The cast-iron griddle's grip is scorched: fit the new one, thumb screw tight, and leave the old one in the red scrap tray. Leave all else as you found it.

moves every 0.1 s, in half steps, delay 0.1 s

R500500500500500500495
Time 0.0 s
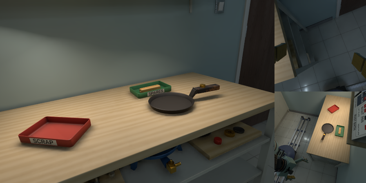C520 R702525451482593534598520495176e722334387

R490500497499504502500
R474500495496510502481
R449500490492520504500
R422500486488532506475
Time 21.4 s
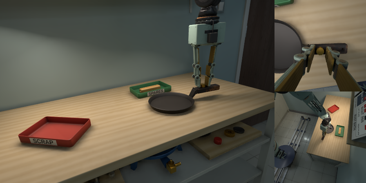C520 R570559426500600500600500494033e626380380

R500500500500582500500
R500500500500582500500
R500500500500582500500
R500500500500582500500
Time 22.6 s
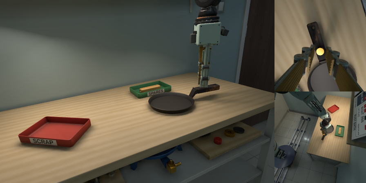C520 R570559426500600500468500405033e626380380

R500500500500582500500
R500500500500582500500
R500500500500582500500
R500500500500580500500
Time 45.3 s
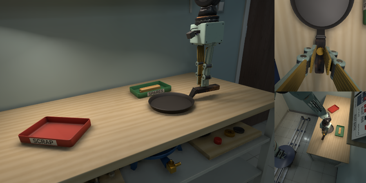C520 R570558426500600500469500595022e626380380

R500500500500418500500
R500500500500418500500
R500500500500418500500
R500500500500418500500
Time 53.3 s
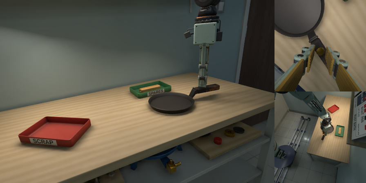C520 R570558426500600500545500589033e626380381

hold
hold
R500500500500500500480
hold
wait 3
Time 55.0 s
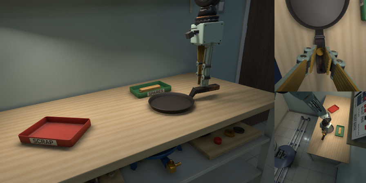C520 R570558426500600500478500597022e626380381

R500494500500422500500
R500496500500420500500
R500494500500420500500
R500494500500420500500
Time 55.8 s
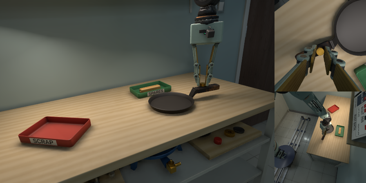C520 R570558426500600500401500515022e626380380

R500494500500420500500
R500496500502420501500
R500496500502420501500
R500494500500420500500
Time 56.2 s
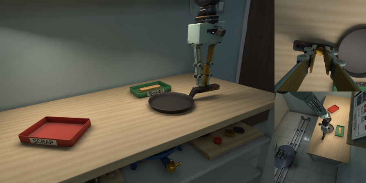C520 R570558426500600500410500457022e626380380

R500494500498420499500
R500496500500422500500
R500496500502422501500
R500494500500420500500
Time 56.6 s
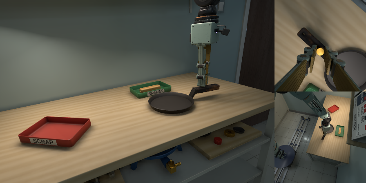C520 R570558426500600500450500414022e626380380

R500494500500420500500
R501500498500420500500
R501502498500420500500
R500500500500422500500
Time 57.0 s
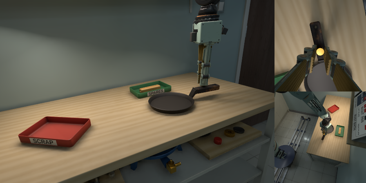C520 R570557426500600500508500400022e626380380

R500500500500422500500
R500502500500420500500
R500500500500420500500
R500500500500440500500
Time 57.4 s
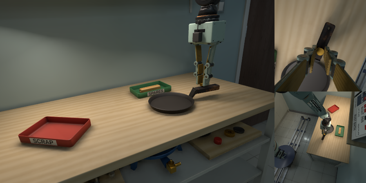C520 R570558426500600500562500422022e626380380

R500500500500470500500
hold
hold
hold
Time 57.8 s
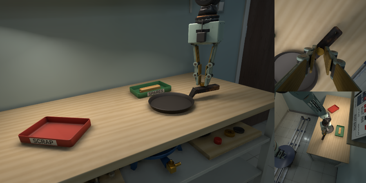C520 R570558426500600500577500436022e626380380

R500494500
R500488500
R500480500
R499476502500504500500
R490472510498514499500
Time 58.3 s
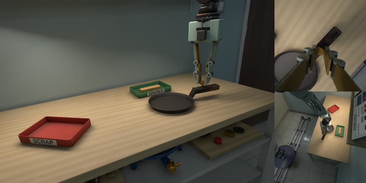C520 R570555426500600500577500436022e628377379

R480470519498526499500
R468474528498540499500
R456478537500554500500
R448486543503564500500
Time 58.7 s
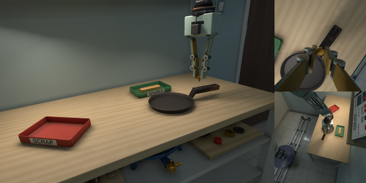C520 R565549430500600499559499420022e627379380

R446494546503568500500
R444498548502568501500
R444500548503568502500
R444502548503570502500
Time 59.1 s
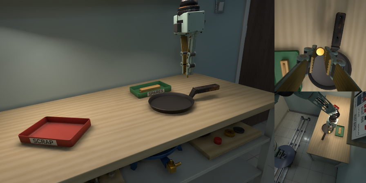C520 R553547440502600499513499401022e622389384

R446502546503570502500
R443502549503570502500
R444502548505570504500
R444504548505570504500
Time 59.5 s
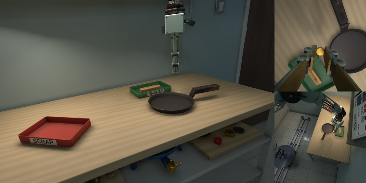C520 R541547450502600499461499408022e617402388

R444506548503570502500
R442512548503570502500
R446518546503568502500
R449520542505560504500
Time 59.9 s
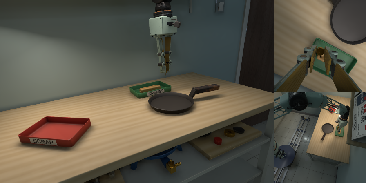C520 R529548460502600499420501440022e612421393

R457520538503550502500
R469516526503536502500
R479514517502524504500
R489506507
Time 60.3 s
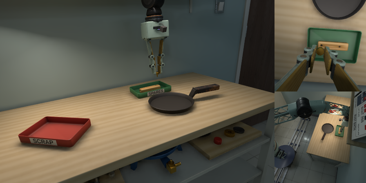C520 R522552467502600499405501470022e609438395

hold
R500498500502500501500
hold
R500500500
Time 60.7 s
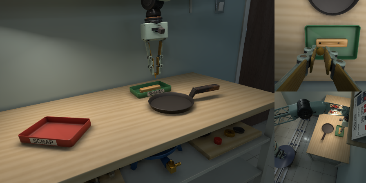C520 R521552467500600500404500473022e609436395

hold
hold
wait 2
R500502500
hold
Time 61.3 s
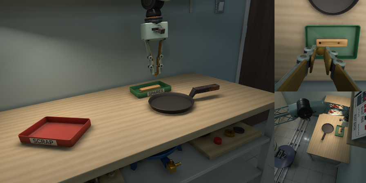C520 R521552467500600500404500473022e609436395

hold
hold
R501506498
R504514495
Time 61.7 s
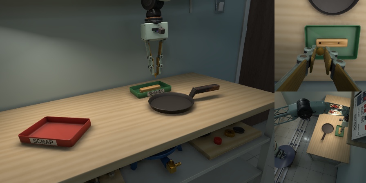C520 R521553467500600500404500473022e609436395

R503524492
R505530491
R503534492
R503534492
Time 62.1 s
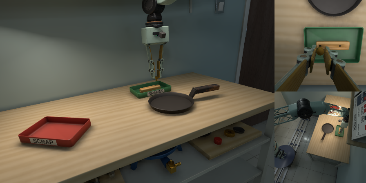C520 R522559466500600500404500473022e609437395

R502528494
R502522497
R501518498
R500516500
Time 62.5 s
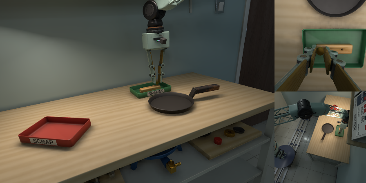C520 R522564465500600500404500473022e608439395

R500514500
R500514500
R500510500
R500506500
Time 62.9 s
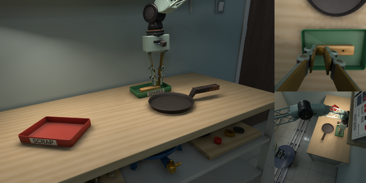C520 R522567465500600500404500473022e608441395

hold
hold
R500506500500500500515
hold
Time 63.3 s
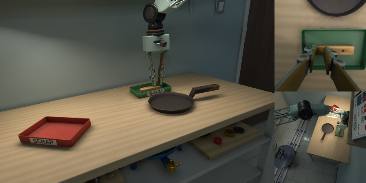C520 R522567465500600500404500473024e608441395

hold
hold
R500498500
R500490500
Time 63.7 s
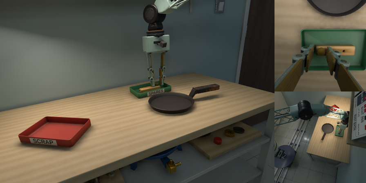C520 R522567465500600500404500473038e608441395

R500480500500502500503
R503468500498502499500
R509458495496506499506
R520450488491514498500
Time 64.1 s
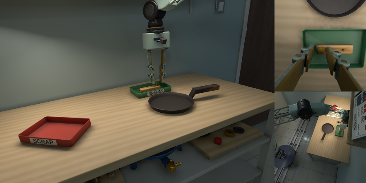C520 R523561464500600499403500475044e609436395

R536446480487524497500
R551450471480536497500
R564458461471546498504
R572470457466552501500
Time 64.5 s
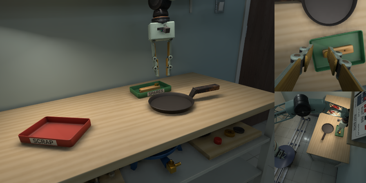C520 R533551458499599487400499500048e616422397

R579484455462558503500
R584492452461560507500
R584498452463560511504
R584498452463560514500
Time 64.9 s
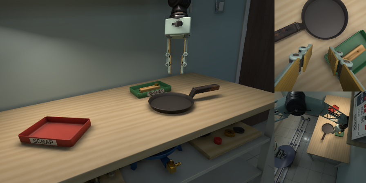C520 R550549448483593468409498542052e631404404

R580496454466558517500
R576500455471554520500
R572500457474550520500
R567502464478546521500
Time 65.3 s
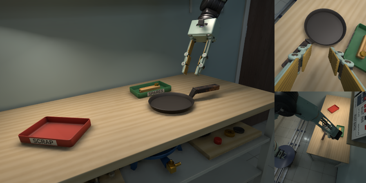C520 R566549439456582463434498576052e648389409

R558506469482542519503
R556510468484540518500
R554512471485536519500
R549514473488532519500
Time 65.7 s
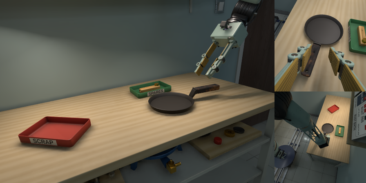C520 R578550432434570473461499592055e659384413

R536512480493524512500
R521508489497514508500
R509504495498504503500
hold
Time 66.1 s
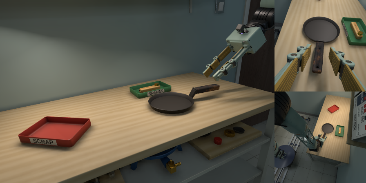C520 R583552429426564480474499596055e663385416

hold
hold
hold
R500498500
